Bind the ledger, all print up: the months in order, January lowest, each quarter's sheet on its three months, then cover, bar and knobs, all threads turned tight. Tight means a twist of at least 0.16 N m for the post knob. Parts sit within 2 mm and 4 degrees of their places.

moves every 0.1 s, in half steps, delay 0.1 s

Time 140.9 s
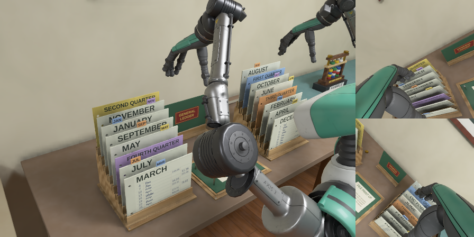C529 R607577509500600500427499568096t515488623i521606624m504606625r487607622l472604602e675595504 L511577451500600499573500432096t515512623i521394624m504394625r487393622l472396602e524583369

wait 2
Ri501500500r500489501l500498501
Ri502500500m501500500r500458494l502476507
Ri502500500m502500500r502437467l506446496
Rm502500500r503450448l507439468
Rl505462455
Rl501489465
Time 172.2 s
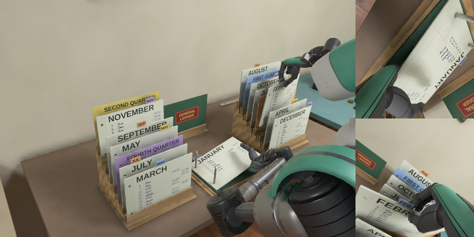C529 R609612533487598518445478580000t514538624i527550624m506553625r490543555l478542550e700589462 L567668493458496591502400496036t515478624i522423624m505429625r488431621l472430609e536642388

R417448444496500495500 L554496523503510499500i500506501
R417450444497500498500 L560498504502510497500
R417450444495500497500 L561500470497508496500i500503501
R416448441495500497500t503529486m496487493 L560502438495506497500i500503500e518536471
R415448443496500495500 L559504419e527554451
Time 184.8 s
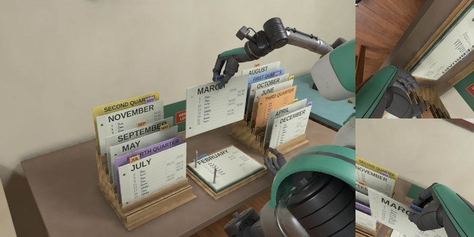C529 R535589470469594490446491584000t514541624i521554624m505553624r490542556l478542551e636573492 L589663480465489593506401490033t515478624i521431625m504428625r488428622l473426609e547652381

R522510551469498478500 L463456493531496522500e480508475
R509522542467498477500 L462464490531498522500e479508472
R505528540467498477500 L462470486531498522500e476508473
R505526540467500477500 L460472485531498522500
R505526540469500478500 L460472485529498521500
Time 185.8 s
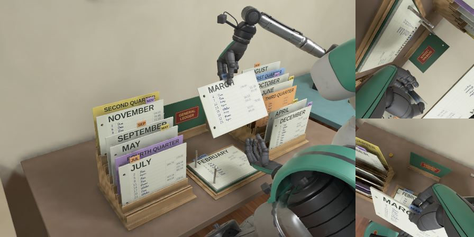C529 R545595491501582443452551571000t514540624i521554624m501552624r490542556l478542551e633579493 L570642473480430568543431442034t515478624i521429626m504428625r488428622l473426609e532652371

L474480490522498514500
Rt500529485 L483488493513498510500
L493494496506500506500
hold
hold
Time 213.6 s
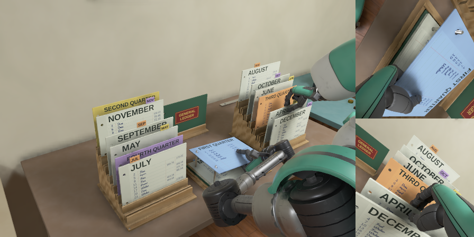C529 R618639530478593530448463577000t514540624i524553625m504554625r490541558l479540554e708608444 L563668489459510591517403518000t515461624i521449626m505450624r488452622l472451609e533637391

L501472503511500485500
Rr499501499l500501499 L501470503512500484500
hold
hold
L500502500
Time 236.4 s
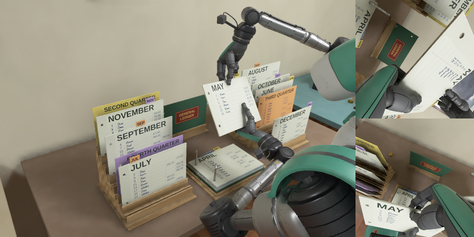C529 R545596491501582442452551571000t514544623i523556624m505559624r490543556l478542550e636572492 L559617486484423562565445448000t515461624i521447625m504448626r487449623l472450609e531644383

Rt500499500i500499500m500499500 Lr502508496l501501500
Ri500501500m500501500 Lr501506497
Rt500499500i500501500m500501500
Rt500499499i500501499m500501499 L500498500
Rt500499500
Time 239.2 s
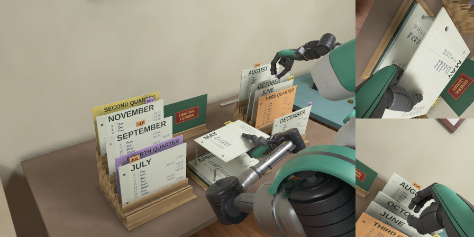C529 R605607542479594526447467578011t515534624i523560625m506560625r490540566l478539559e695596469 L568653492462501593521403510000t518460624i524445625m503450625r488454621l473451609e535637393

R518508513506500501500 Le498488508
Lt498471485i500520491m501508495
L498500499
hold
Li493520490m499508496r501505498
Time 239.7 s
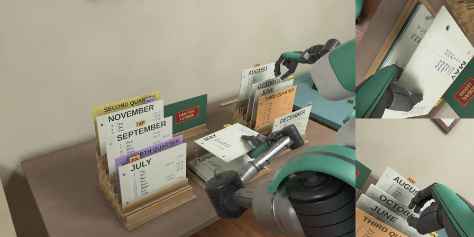C529 R609608545478593531448463577011t515534624i523560625m506560625r490540566l478539559e698598465 L568655492463508592517403515000t519461625i527447625m505449625r487452621l473452609e534634395

R500500500 L498500499
R498516503 L489508491504504500500
R493532508 L479518484508508498500t497469484i498518491m501508495r501502499l500499500
R492542509 L476524482508510498500
R492540509 L480524487508508498500
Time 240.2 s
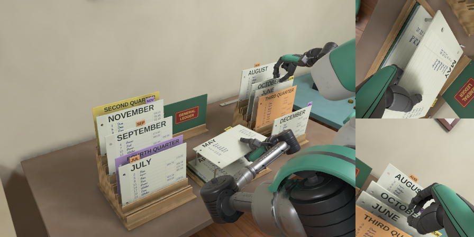C529 R608613546478593531448463577011t515534624i523560625m506560625r490540566l478539559e698598465 L565657491466505594516402511000t516460624i519445625m503451624r488456620l473451609e531635392

R494538506 L486516492t498470485i501518492r500502499l500501500
R496536503 L495506497
R500532500 Li502517493m502508496
R500528500
R498518499
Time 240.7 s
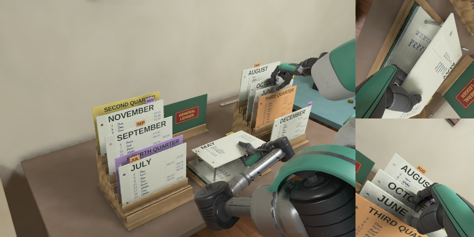C529 R607622547478593531448463577011t515534624i523560625m506560625r490540566l478539559e698598465 L564660489469502595516402508000t516460624i522445625m504450624r488455620l473452609e527637388

Li496520490m500506497r501501499l500499500
hold
hold
Lt497469485i500518492r500503498
hold
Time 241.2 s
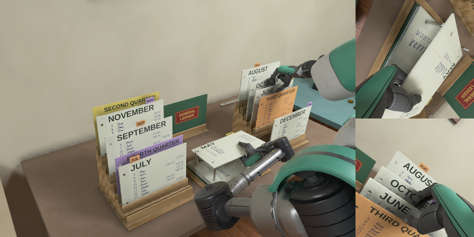C529 R607624547478593531448463577011t515534624i523560625m506560625r490540566l478539559e698598465 L564660489469503595516402508000t514460624i517445625m504449625r488455620l473451609e527637388

Li502517493l500501500
L499494502
L503488504
L504476505i497520491r501503499l499500500
L509464508i496521489m500506497
L515456511
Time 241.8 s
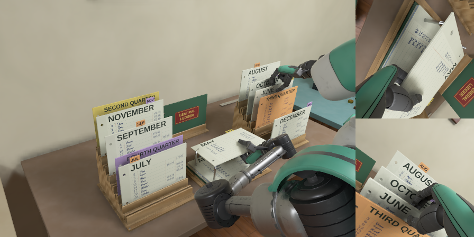C529 R607624547478593531448463577011t515534624i523560625m506560625r490540566l478539559e698598465 L564657490468502595515402508000t516460625i522445626m505450625r488455620l473452609e528636389

L515458511i498519491m500507497
L511466509
L505482503
Li493518491r502507496
hold
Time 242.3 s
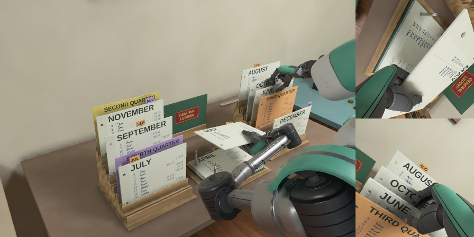C529 R607624547478593531448463577011t515534624i523560625m506560625r490540566l478539559e698598465 L567649492468503595516402508000t516462625i527449624m504450625r487452622l472452609e530633393

hold
L496516495507498499500t499468484i499517492m501507496
L487530490514498499500
L482540487516496500500i501517492
L482538487516496500500
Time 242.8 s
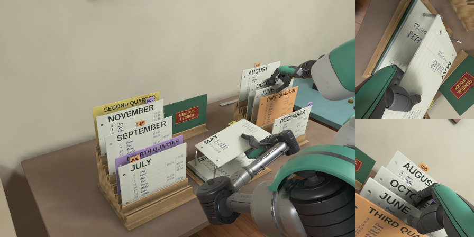C529 R607624547478593531448463577011t515534624i523560625m506560625r490540566l478539559e698598465 L565653491467497594515401502000t514460624i516444625m504450625r489457619l472452609e529635391

L485540487513496498500
L482538488510496499500
L480526487t507467484i503517493r500500501
hold
hold
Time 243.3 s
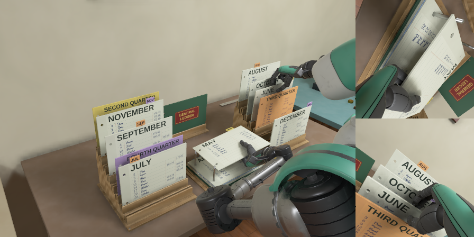C529 R608624548478593530448463577011t515534624i523560625m506560625r490540566l478539559e699598465 L565660491466488593514401493000t513461625i521446625m504449625r488454621l472452609e528639387

hold
hold
L493502492
L494502494r501504498
L496502495
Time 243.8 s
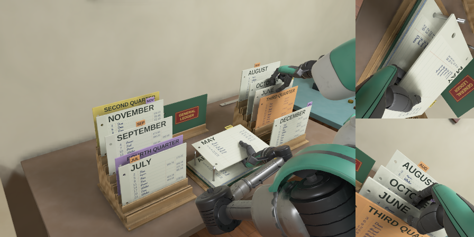C529 R607624548478593530448463577011t515534624i523560625m506560625r490540566l478539559e699598465 L565660491466488593514401493000t513462625i524446625m504449625r488453622l472452609e528639386

L494502494
L494502494
L496502495i496517492r501504497
L497502496
L499502497r501505497
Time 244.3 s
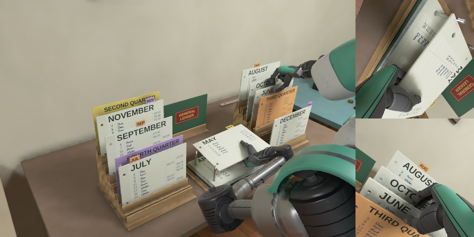C529 R607624548478593531448463577011t515534624i523560625m506560625r490540566l478539559e698598465 L566660491466489593514401493000t513462625i524446625m504449625r488453621l472452609e529639388

R499498497 L498500499
L502498501
L503498502
L505498503i496518491
L507498504
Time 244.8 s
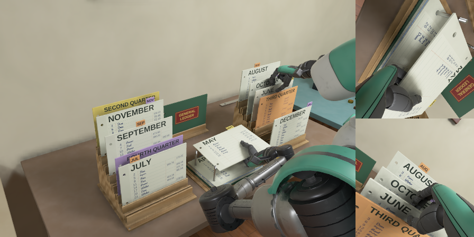C529 R607624547478593531448463577011t515534624i523560625m506560625r490540566l478539559e698598465 L566660492465489593514401493000t514461625i524446625m504450625r488453621l472452609e531639388

L509498505
L510492506t504468484i502516493
L511482509
L508470507
L507462504t502470485i503518493m501508496
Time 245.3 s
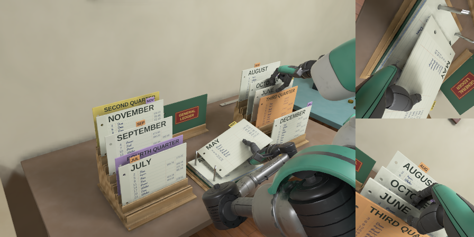C529 R607624547478593531448463577011t515534624i523560625m506560625r490540566l478539559e699598465 L569658493465489593514401493000t515459624i516444625m504450625r489457619l472452609e533638390

L503460502
L502462501
L500476500t501471485i504520492r500500501
hold
Lt498471485i500522490
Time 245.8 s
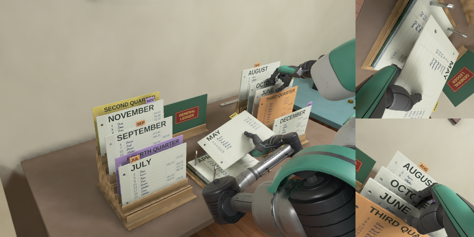C529 R607624547478593531448463577011t515534624i523560625m506560625r490540566l478539559e699598465 L570650494465489593514401494000t518459624i525444626m504450625r488455621l472452609e532636392

Lt495469484i492522489r501505497
Li494520490r501506496
L497500496497500501500i500518491m500507496r501502498
L492502493493500501500
L491502492488502500500
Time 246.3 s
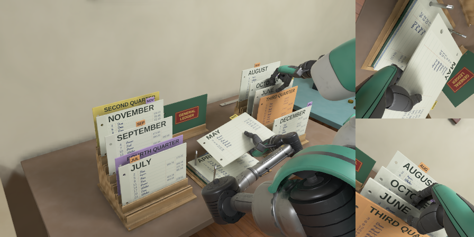C529 R607624547478593531448463577011t515534624i523560625m506560625r490540566l478539559e699598465 L569651493465490593514401495000t516459624i519444625m504450625r489456620l472452609e532636392

L491502492488502500500t497470485m501507496
L491502492488502500500
L489502491488502500500
L487502490488502500500t496471485i502521491r499500500
L484504488490500501500
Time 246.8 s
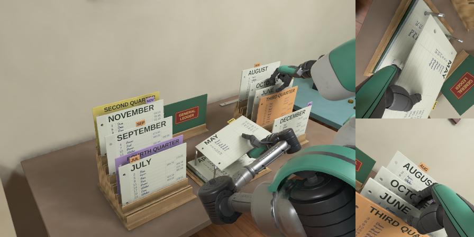C529 R607624547478593531448463577011t515534624i523560625m506560625r490540566l478539559e699598465 L567652491467500594514401505000t516459624i518443625m503450625r489456619l472452609e530635391

L480506487
L483508486t495472485i500522490r501503498
L482508488
hold
Lt496469484r500502499
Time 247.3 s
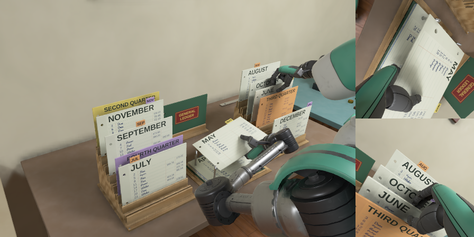C529 R608624548478593530448463577011t515534624i523560625m506560625r490540566l478539559e699598465 L565653490468503595514401508000t514461624i521444625m503450625r488456619l472452609e527635390

L488504489
hold
hold
L492502493r501503499
L497502496
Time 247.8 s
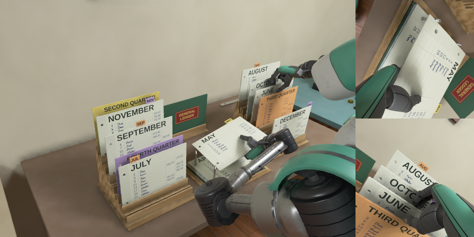C529 R607624548478593530448463577011t515534624i523560625m506560625r490540566l478539559e699598465 L565653490468502595514401507000t514461624i521444625m503450625r488455620l472452609e527635390

L499500497
L503498499
L504496500
L507496504
L509496505
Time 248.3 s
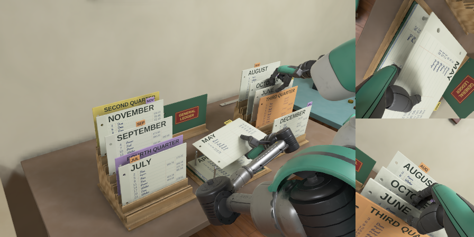C529 R607624547478593531448463577011t515534624i523560625m506560625r490540566l478539559e698598465 L565653490467503594514401508000t514461624i521445625m503450625r488455621l472452609e529635391

L510498506t495469484
L509496505
L510494506
L513488510
L515480511e508484518
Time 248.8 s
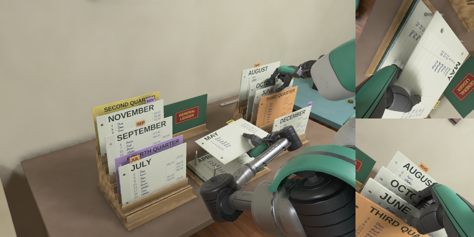C529 R607624547478593531448463577011t515534624i523560625m506560625r490540566l478539559e699598465 L568652492467503594515401508000t514461624i521445625m503450625r488454621l472452609e531634393

L507466504e494470519
L497456498e483468514
L484458491i498521490r501505497e472468505
L477468485e464468498
L472480480e465476489
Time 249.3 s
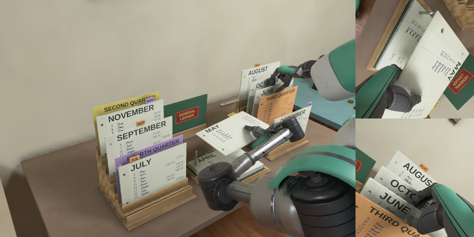C529 R607624547478593531448463577011t515534624i523560625m506560625r490540566l478539559e699598465 L568643492467503594515401508000t514461624i521445625m503450625r488455620l472452609e529628396

L474490481
L484496488
hold
Lt494469484r502506497
hold
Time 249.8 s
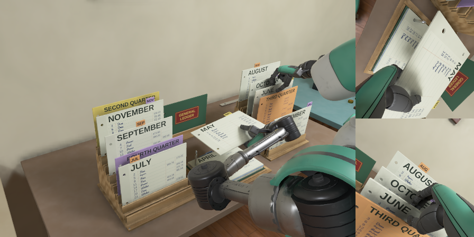C529 R607624547478593531448463577011t515534624i523560625m506560625r490540566l478539559e699598465 L563642489467503594515401508000t514461624i522446625m503450625r487455620l472452609e523625394

L499500497
L497508496498500503500
L495518497496498507500
L495524497495498509500
L497526498494498510500
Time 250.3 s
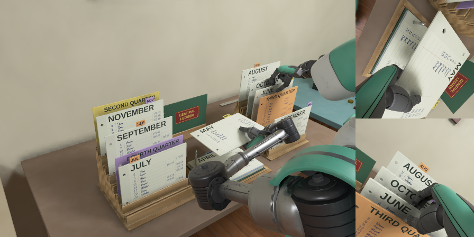C529 R607624547478593531448463577011t515534624i523560625m506560625r490540566l478539559e699598465 L562644489466503594518402510000t514461624i522446625m503450625r488454620l472452609e523625394

L497528498495498509500
L497528498498498508500
L497530496497498505500
L499530497
L503528499
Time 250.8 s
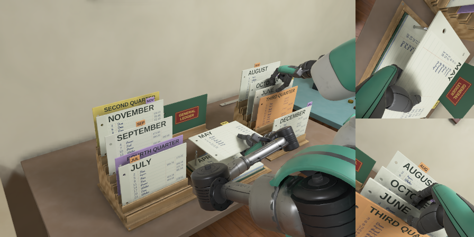C529 R607624547478593531448463577011t515534624i523560625m506560625r490540566l478539559e699598465 L561652488464504593524404514000t514461624i522446625m503450625r488454620l472452609e525626394

L502528501e509522491
L500526500e511528488
L501524498e510526487
L501514498e506514494
hold
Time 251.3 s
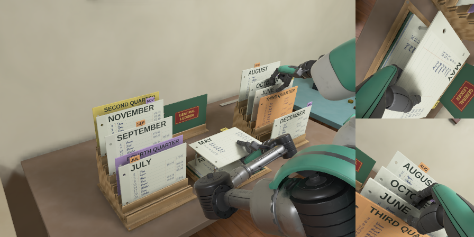C529 R607624547478593531448463577011t515534624i523560625m506560625r490540566l478539559e699598465 L562658488464504593524404514000t514461624i522446625m503450625r488454620l472452609e527632392

hold
hold
Rt500502500i500497500m500497500 L500506500502500501500
Rt500505500i500495500m500495500 L500512500
Ri500495500m500495500 L500518500502500501500e506514494
Rt500505500i500494500m500495500 L500518500e508520491
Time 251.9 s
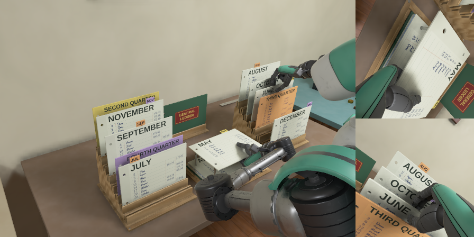C529 R607624547478593531448463577007t515536624i524558626m506557625r490540566l478539559e699598465 L562660488464504593524404513000t514461624i522446625m503450625r488454620l472452609e528633392

Rt500501500i500494500m500495500 L500522500502500501500e510522487
Rt501506498i499497498m500497498 L500522500e511520488
Rt502519492i498492496m499492495r500500498l501500498 L498522499
Rt504530485i497488493m499488492r500500497 L501520498
Rt504531485i497486494m499486492l501500497 L501512498
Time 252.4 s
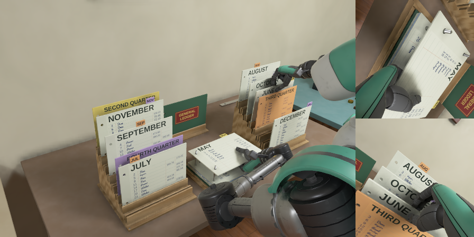C529 R607624547479593530448463577000t515539624i524554625m506554625r490540565l479539558e699598465 L562666489464502593524404512000t514461624i522446625m503450625r488454620l472452609e530638389

Ri496485493r500500497 L501504498
Rm499485492r500500497l500500498
Rl500500498
Rt505528486m500485491r500500497l500500498 L500498500501500498500t498477490i498515493m501506497r501505497
L498496499509500489500t497492497i499505498m500502499r500502499
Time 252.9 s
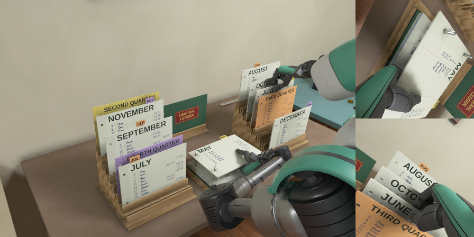C529 R607624547479593530448463577000t512541623i521554625m501554625r490540561l479540555e699598465 L562667488464503593524404512000t514461624i521446625m503450625r488454620l472452609e530638389

R500494500r500501497l500501498 L498492499514500478500t500501500i501500500m500499500r500499500
R500478500 L498490499519500474500t500501500i502499500m500498500r500498500l500498500
R498456499498500499500 L502486501519500474500t499501500i501499500m500498500r500497500l500497500
R496432503491500492500r500501498l500501498 L509486508513496485500t499502500i500498500m500498500r500497500l500496500
R490416501482500487500 L521486519507492495500t499505500i500495500m500493500r500492501l500493500
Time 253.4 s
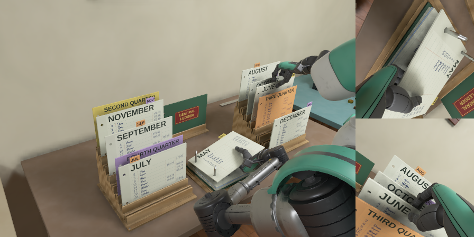C529 R607618547479593529447464577000t515540624i521554625m509554625r490541558l478541552e698597465 L562665489463497593505400499003t514463625i522442626m503448625r488452620l473449609e527640384

R468414487480500487500 L533488530504492500500t500510500i500488500m500489500r500484501l499486501
R444424469482500487500r499502499 L540490534504494500500t501513499i499485498m500484500r500480501l500480500
R426440452487500490500 L545494534503500499500i499485498m500487501r500487500
R418454445492500493500 L548496529504506497500i499493499m501491500r499491500
R414462440496500495500 L552498513502510497500i500500501m501495500l500497500
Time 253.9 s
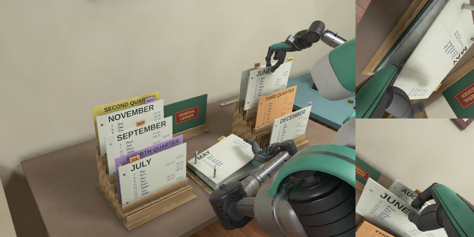C529 R595600540489598515445481581000t515540624i521553625m509553624r490543556l478541551e686590478 L571663497459494591505400496035t515477624i521424624m503429626r488432621l473428609e537640391

R414464440496500495500e439464535 L558498491500510496500i500505501
R414464440496500495500e436460533 L560500463497508496500i500505501m500501500
R416462441495500497500e431456530 L558502438495504497500t500500501i500505500m500502500e514530478
R414464440495500497500e425458527 L556504421i500504500e523548463
R414462440495500497500e421456522 L551500421502500501500e534554452
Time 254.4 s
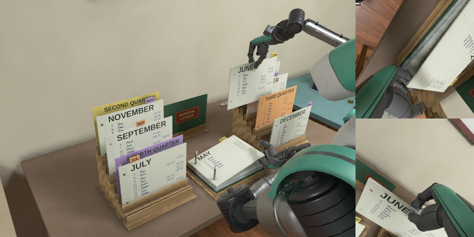C529 R573591525492599511444487582000t515540624i521553625m509553624r489543556l478541551e670581487 L586663489465497594501400497035t515478624i521428626m504428625r487428621l472426609e542642391

R415466439493500496500e415456517 L523488446511500509500i500503500m500501500e523544455
R418472438491500492500e412456510 L490474476519498515500i500501500e506530464
R430488440482500487500 L469466494526498519500i500499500e493518471
R445506446473500483500t502529486i499486494m496485492 L463466496529498521500e489516471
R463516452470500481500 L463466493531498522500e485514469
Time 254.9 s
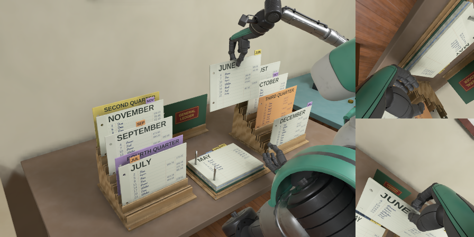C529 R554585509500600500444500583000t515540624i521553625m509553624r489543556l478541551e648570491 L587657480466480592511402483034t515478625i521430626m504429625r487428621l472426609e546652381

R474520456469500478500 L465468489531498522500e483514470
R480522459469500478500t502529485i498488494 L464468487531498522500e474506476
R479524460471498479500 L462472486530498524500
R478524462470498481500 L461472487530498524500
R478524462470500481500 L462474486531498522500
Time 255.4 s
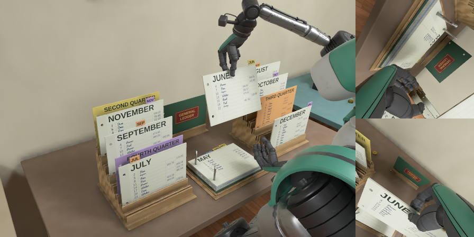C529 R548591497519594473446533578000t515540624i523553625m508553625r489543556l478541551e633567490 L577648476471450582530414458034t515478625i521429626m504429625r487428621l472426609e540654375

R481518469475500484500 L462474486529498521500
R486514476482500487500 L462472486529498521500
R493506487491500492500 L461472487529498521500
L463474488529498521500
L469478490524498518500
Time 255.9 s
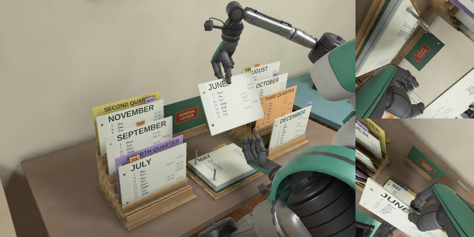C529 R544595491529586458451551570000t515540624i523553624m508553624r489543556l478541551e622568489 L569641473480428566544433440034t515478625i521429626m504429625r487428621l472426609e531651372

L477484492518498513500
Rt502530485i498489495m497485491 L489490496
L497496498503500502500
hold
Rm499487493
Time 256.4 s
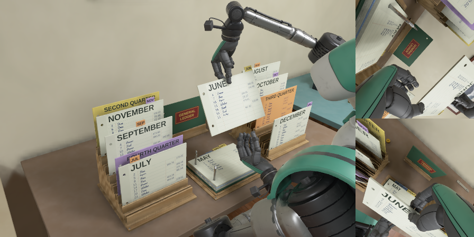C529 R544595491529586458451551571000t515540624i523554625m506552624r489543556l478541551e622568489 L564637471487418556550446432034t515478625i521429626m504429625r487428621l472426609e527649372

L498494503t500496500i500504500m500503500r500502500l500503500
L495472525505504498500t500493500i500506500m500505500r500504500l500505500
L492444546511506497500i500506500m500505500r500504500l500505500
L490422559511506497500t500494500i500506500m500505500r500504500l500505500e494468543
L488416558507506499500t500495500i500506500m500505500r500504500l500505500
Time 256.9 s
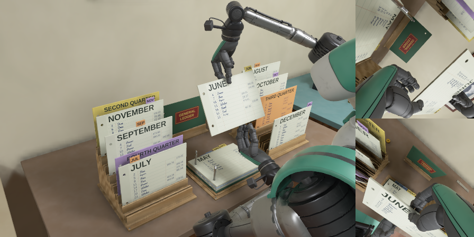C529 R544594491529586458451551571000t515540624i523554625m506553624r489543556l478541551e622568489 L563629477488415552548449429022t515472625i521435626m504434625r487432621l472431609e527647375

L489422549t500494500i500506500m500505500r500504500l500505500
L491438536t500494500i500506500m500505500r500504500l500505500
L496462519t500494500i500506500m500505500r500504500l500505500
R501498498 L499486506500500500500t500494500i500507500m500505500r500504500l500505500
Lt500494500i500506500m500505500r500504500l500506500
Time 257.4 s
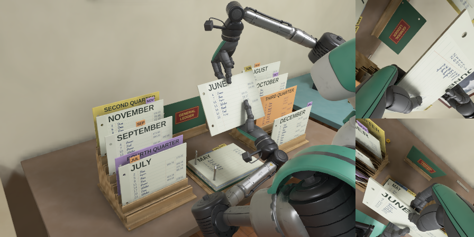C529 R544595491529586458451551571000t515540624i523554625m506553624r489543556l478541551e622568489 L561614486489414550546451426005t515463625i521444626m504442626r487439621l472439609e526640383

Lt500497499i500502499m500505500r500504500l500506500
Lt500499499i500502499m500505500r500504500l500505500
Lt501490497i499508497m500501499r500508500l500507500
Lt503476491i499512495m500503497r500510500
Lt504464483i498516493m500505496
